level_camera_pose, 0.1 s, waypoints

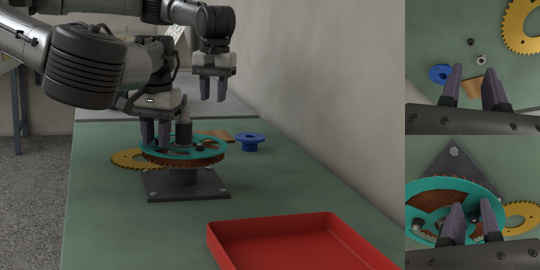R -86 306 1076, 2 100 7, -94 0 33, 24. L 33 257 1288, 0 100 0, -95 0 32, 30. Base. Camera 418, 1 27 96, 100 -3 0
R478577519502600507406500533024 L508564572500600500405500532030 B500500500

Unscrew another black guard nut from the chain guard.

R478577519503600507410500544023
